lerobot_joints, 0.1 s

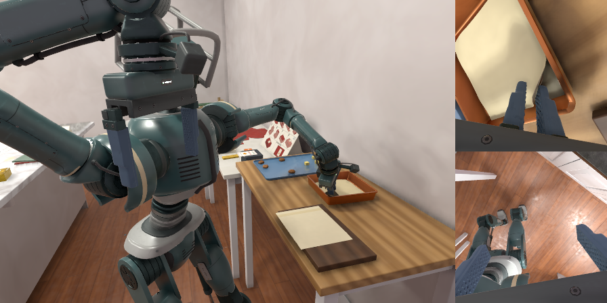R joints 6 135 28 106 -35 102 -148, 294 -295 432, 0 0 -100, 0 -100 0, 110. L joints 101 74 -121 113 -119 86 38, 391 459 52, 5 47 -88, -10 -88 -47, 14. Torso joints 438. Base. Camera 558 -538 563, -51 79 -33, 85 53 -5
{"right_j1.pos": 6.3, "right_j2.pos": 135.4, "right_j3.pos": 28.3, "right_j4.pos": 106.4, "right_j5.pos": -35.1, "right_j6.pos": 102.1, "right_j7.pos": -147.7, "right_grip.pos": 100, "left_j1.pos": 100.8, "left_j2.pos": 74.3, "left_j3.pos": -121.4, "left_j4.pos": 113.0, "left_j5.pos": -118.8, "left_j6.pos": 86.2, "left_j7.pos": 37.9, "left_grip.pos": 13, "t1.pos": 438.5, "forward.pos": 0.0, "left.pos": 0.0, "turn_left.pos": 0.0}

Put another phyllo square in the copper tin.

{"right_j1.pos": 6.3, "right_j2.pos": 135.4, "right_j3.pos": 28.3, "right_j4.pos": 106.4, "right_j5.pos": -35.2, "right_j6.pos": 102.0, "right_j7.pos": -147.7, "right_grip.pos": 100, "left_j1.pos": 103.5, "left_j2.pos": 74.1, "left_j3.pos": -118.8, "left_j4.pos": 116.0, "left_j5.pos": -116.0, "left_j6.pos": 91.3, "left_j7.pos": 38.2, "left_grip.pos": 31, "t1.pos": 438.5, "forward.pos": 0.2, "left.pos": 0.2, "turn_left.pos": 0.0}
